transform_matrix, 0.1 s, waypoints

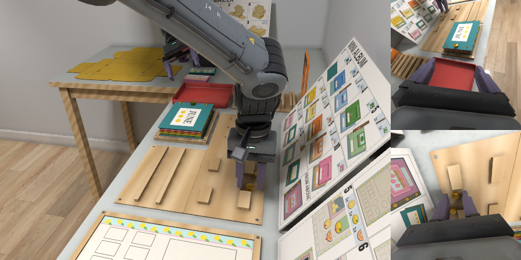R 252 -463 23, 0 0 -100, -78 63 0, 32. L 324 57 107, -14 -82 -55, -82 41 -40, 94. Base. Camera -50 -876 463, 34 79 -52, 90 -43 -5
right matrix: -0.632 -0.775 -0.001 0.252 -0.775 0.632 0.001 -0.463 0.000 0.001 -1.000 0.023; gripper: 0.032
left matrix: -0.557 -0.819 -0.135 0.324 -0.399 0.407 -0.821 0.057 0.728 -0.403 -0.554 0.107; gripper: 0.094
base: 0.000 0.000 0.000

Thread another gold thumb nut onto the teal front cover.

right matrix: -0.632 -0.775 0.001 0.253 -0.775 0.632 -0.001 -0.464 0.000 -0.001 -1.000 0.015
left matrix: -0.567 -0.813 -0.131 0.325 -0.403 0.413 -0.817 0.057 0.718 -0.410 -0.562 0.106
